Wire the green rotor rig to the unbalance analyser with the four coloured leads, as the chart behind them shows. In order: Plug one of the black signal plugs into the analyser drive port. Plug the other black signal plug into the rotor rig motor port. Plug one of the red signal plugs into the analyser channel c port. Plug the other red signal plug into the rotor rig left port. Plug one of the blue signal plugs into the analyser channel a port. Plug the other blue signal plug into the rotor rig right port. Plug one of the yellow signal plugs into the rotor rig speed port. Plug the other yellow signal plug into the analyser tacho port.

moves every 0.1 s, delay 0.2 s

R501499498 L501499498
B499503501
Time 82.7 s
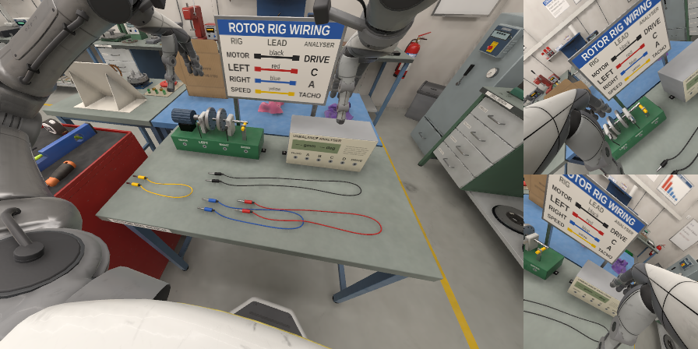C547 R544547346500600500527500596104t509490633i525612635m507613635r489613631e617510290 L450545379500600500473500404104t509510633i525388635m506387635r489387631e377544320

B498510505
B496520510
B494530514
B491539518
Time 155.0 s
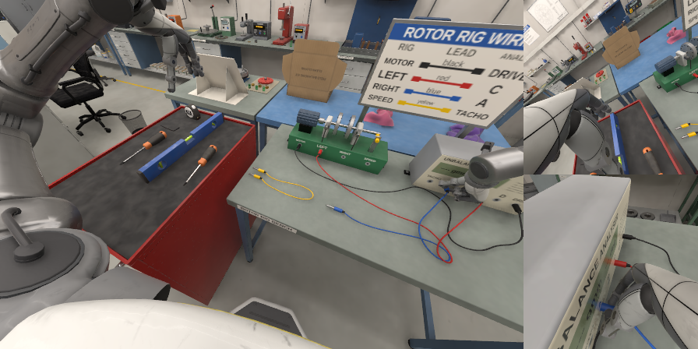C547 R674632351492582557582538457000t518539622i519561622m507548568r489546560e652553252 L450545379500600500473500404104t509510633i525388635m506387635r489387631e377544320

Rt503528486
Rt503526487i505477485
Rt503527487i505476485
Rt502522490i504480488
Rt501508498i501493497
R499499499t500499500i499500500
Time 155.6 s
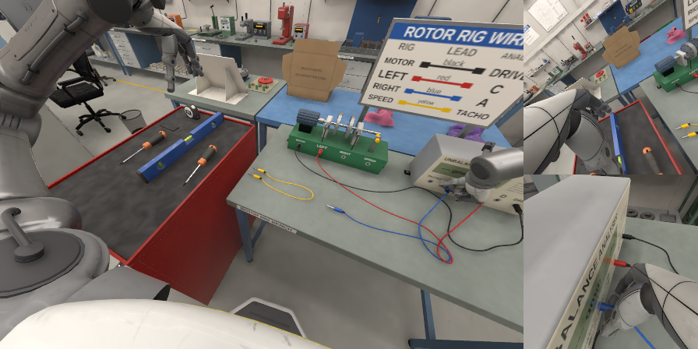C547 R674632350492582557582538457000t518539622i520561623m507548568r489546560e652553251 L450545379500600500473500404104t509510633i525388635m506387635r489387631e376544320

R500499500
Rt500499499i500500499
Ri500500499
R499499498t500498499i500502499
R498499497t500496500i500504500
R498497495
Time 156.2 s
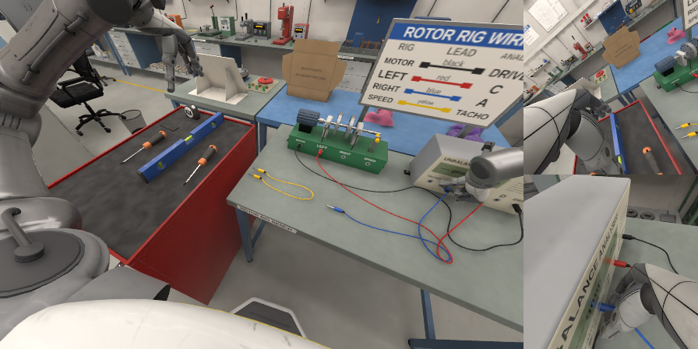C547 R674632351492582557582538457003t517536622i519563623m507548568r489546560e652553251 L450545379500600500473500404104t509510633i525388635m506387635r489387631e376544320

R499489491t500498500m500499504r500499503
R499480487500499499500i499501500m500498507r500499506
R495474481501495499500i499501500m500498508
R489473476501490498500m500500507r500499506e505477473
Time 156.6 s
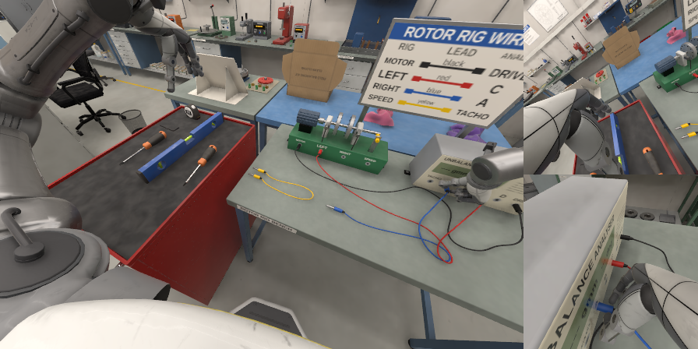C547 R673630349492582557582538457008t517533622i519567623m507548569r489546561e652551249 L450545379500600500473500404104t509510633i525388635m506387635r489387631e376544320

R476476474502483496500i500501501m499501505r501499505
R463481474502477495500m500500502r501498504
R452491481503473494500m500500502
R445501489503472494500
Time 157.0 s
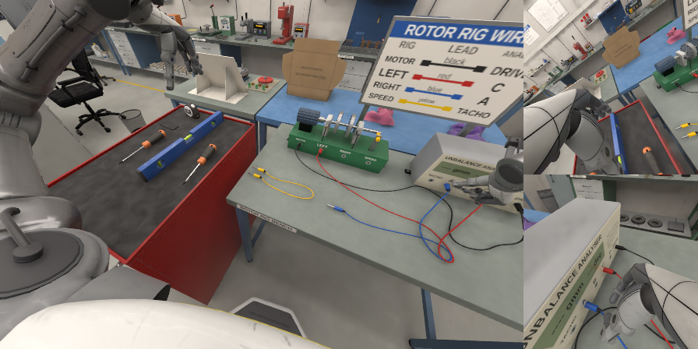C547 R668618340487581557589535470008t517533622i518568623m507547578r489544569e654541237 L450544379500600500473500404104t509510633i525388635m506387635r489387631e377543320

R442506494503472494500
R441507495503472494500
R441506495503472493500
R441505494503472493500
